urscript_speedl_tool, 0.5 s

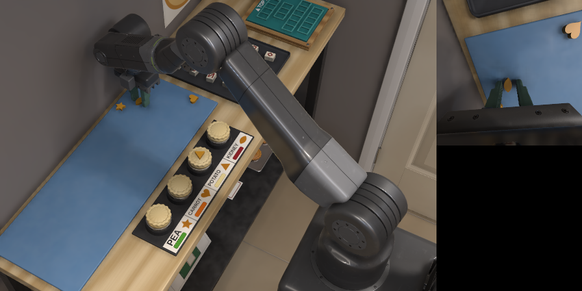R -205 1204 1079, 0 100 0, 81 0 -59, 26. Base. Camera 1226, 0 79 61, 100 0 0

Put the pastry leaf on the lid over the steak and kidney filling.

speedl(in_tool([0.000, 0.001, 0.001, 0.00, 0.00, 0.01]), a=5)
rq_move(224)
set_base([0.000, 0.000, 0.000])
